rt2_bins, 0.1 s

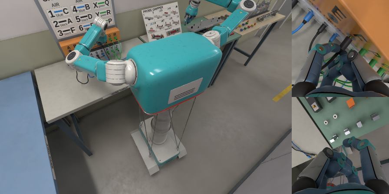R 401 -403 1117, 19 7 -98, -92 -33 -21, 0, tips 0 18 95, 15 0 123, 0 -16 67, -15 0 123. L 598 227 1004, 48 4 -88, 87 9 48, 0, tips 0 -18 95, 10 0 122, 0 16 67, -7 0 122. Base. Camera -438 388 1597, 55 -30 -78, -46 -89 1

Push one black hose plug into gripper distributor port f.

0 128 128 128 128 128 128 255 128 128 128 128 128 128 128 128 128 128 128 128 129 128 127 128 128 128 255 128 128 128 128 128 128 128 128 128 128 128 128 128 128 128
